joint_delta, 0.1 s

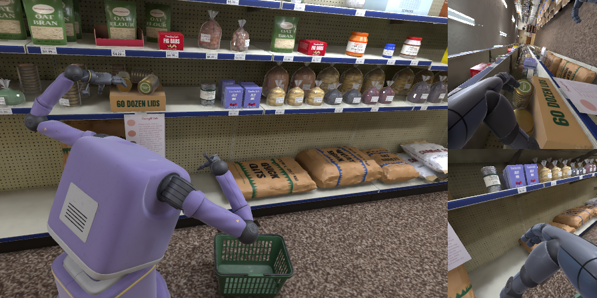R joints 65 50 -30 144 -123 64 -92, 528 -102 790, -1 80 -59, 100 6 6, 83, tips 17 -11 104, 26 92 107, 7 92 107. L joints 98 126 -1 122 126 -71 -18, 364 400 1077, 62 34 -70, -73 58 -36, 83, tips 17 24 97, 26 -105 98, 7 -105 98. Torso joints 25. Camera -426 -884 1539, 72 51 -47, 62 -78 9

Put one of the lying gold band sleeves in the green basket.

R499499499500498500500500 L387506537460465541480500t500500500i500500500m500500500
